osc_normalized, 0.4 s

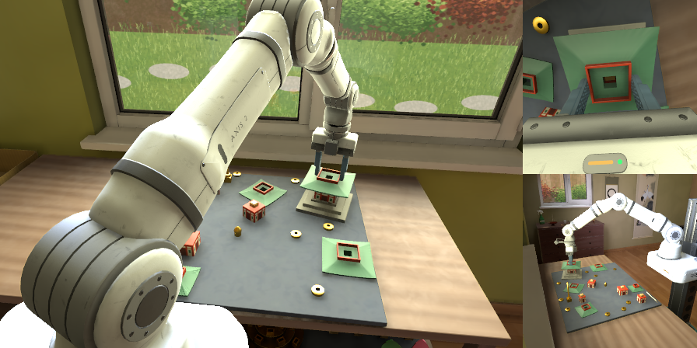R 675 -284 118, 0 0 -100, -28 -96 0, 58. Base. Camera -159 -167 600, 86 7 -51, 10 -99 2

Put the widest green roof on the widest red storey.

[-0.001, 0.002, -0.049, 0.000, 0.000, 0.000, 0.09, 0.000, 0.000, 0.000]
